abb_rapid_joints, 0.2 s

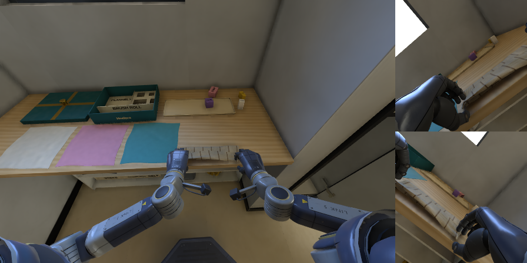R joints 83 66 -137 128 -30 -54 92, 420 -192 870, 47 4 -88, 88 8 47, 22, tips 15 28 124, 21 65 125, 4 66 126, -13 66 122, -27 68 109. L joints 57 26 -116 117 -34 -71 66, 439 31 870, 47 -5 -88, -88 9 -47, 22, tips 15 -28 124, 21 -66 125, 4 -65 125, -13 -66 121, -28 -68 110. Torso joints 557. Base. Camera 111 -5 1417, 67 -4 -74, -5 -100 0
T_ROB_R: MoveAbsJ [83.3,65.8,-136.9,127.8,-30.5,-54.4,92.4], vmax, fine, tool0;
T_ROB_R: g_MoveTo 22.5;
T_ROB_R: Set_thumb [15.5,27.9,124.5];
T_ROB_R: Set_index [21.1,65.2,125.5];
T_ROB_R: Set_middle [4.3,65.7,125.6];
T_ROB_R: Set_ring [-12.7,66.0,121.7];
T_ROB_R: Set_little [-27.3,68.0,109.3];
T_ROB_L: MoveAbsJ [56.5,26.4,-116.3,116.8,-33.9,-71.5,65.7], vmax, fine, tool0;
T_ROB_L: g_MoveTo 22.3;
T_ROB_L: Set_thumb [15.0,-28.1,124.2];
T_ROB_L: Set_index [21.2,-65.8,125.0];
T_ROB_L: Set_middle [4.0,-65.1,125.4];
T_ROB_L: Set_ring [-12.6,-65.7,121.5];
T_ROB_L: Set_little [-27.7,-67.6,109.5];
Set_torso [556.7];
Set_base [0.0,0.0,0.0];

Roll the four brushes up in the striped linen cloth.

T_ROB_R: MoveAbsJ [80.3,69.7,-134.7,130.7,-21.2,-57.0,90.4], vmax, fine, tool0;
T_ROB_R: g_MoveTo 22.3;
T_ROB_R: Set_thumb [15.5,28.0,124.5];
T_ROB_R: Set_index [21.1,65.3,125.4];
T_ROB_R: Set_middle [4.4,65.8,125.7];
T_ROB_R: Set_ring [-12.7,65.5,122.1];
T_ROB_R: Set_little [-27.2,68.0,109.3];
T_ROB_L: MoveAbsJ [54.9,24.6,-112.4,119.4,-28.1,-75.9,59.7], vmax, fine, tool0;
T_ROB_L: g_MoveTo 22.9;
T_ROB_L: Set_thumb [15.0,-28.2,124.2];
T_ROB_L: Set_index [21.3,-65.9,124.8];
T_ROB_L: Set_middle [4.0,-65.4,126.2];
T_ROB_L: Set_ring [-12.6,-65.8,121.5];
T_ROB_L: Set_little [-27.0,-67.3,109.5];
Set_base [0.1,0.0,0.0];
